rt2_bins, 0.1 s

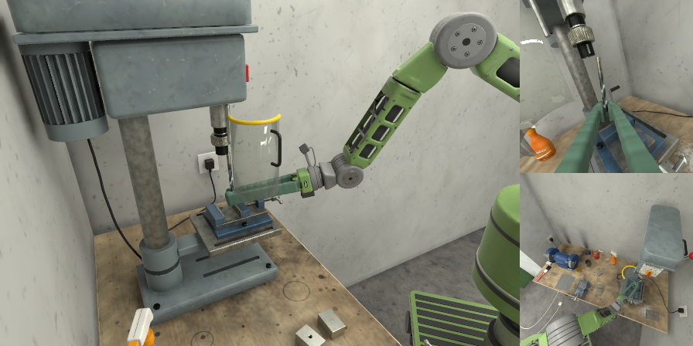R 195 -850 257, 33 -92 -22, -94 -30 -15, 5. Camera 919 -515 712, -85 -30 -44, -32 95 -2

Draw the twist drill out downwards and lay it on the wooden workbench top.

0 118 137 131 136 130 121 250
